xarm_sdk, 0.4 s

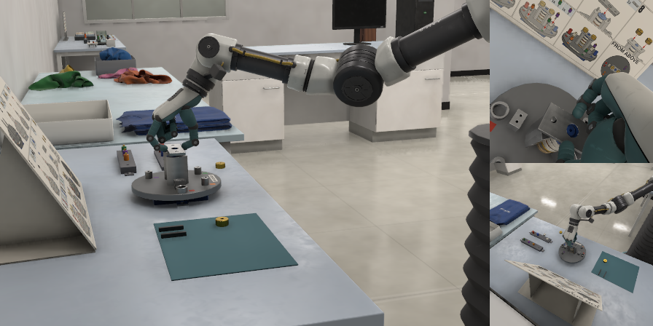R 580 -553 94, -2 5 -100, 100 3 -2, 17, tips 17 24 107, 17 68 108, 6 45 63, -10 43 56, -22 42 51. Base. Camera 746 770 407, -23 -94 -25, -97 24 -2
arm.set_servo_cartesian([579.8, -552.6, 93.8, -179.1, -3.1, 91.6])
arm.set_gripper_position(153)
arm.move_thumb(16.9, 24.0, 107.3)
arm.move_index(17.0, 68.2, 108.2)
arm.move_middle(6.0, 44.6, 62.8)
arm.move_ring(-10.1, 43.2, 55.7)
arm.move_little(-21.9, 41.8, 50.5)
base.move(0.0, 0.0, 0.0)

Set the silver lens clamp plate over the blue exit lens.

arm.set_servo_cartesian([580.8, -551.9, 90.8, -179.2, -3.7, 91.6])
arm.set_gripper_position(20)
arm.move_thumb(17.0, 39.0, 101.0)
arm.move_index(19.5, 55.1, 101.5)
arm.move_middle(6.0, 44.6, 62.7)
arm.move_ring(-10.4, 42.6, 55.9)
arm.move_little(-21.5, 41.8, 50.5)
base.move(0.0, 0.1, 0.0)
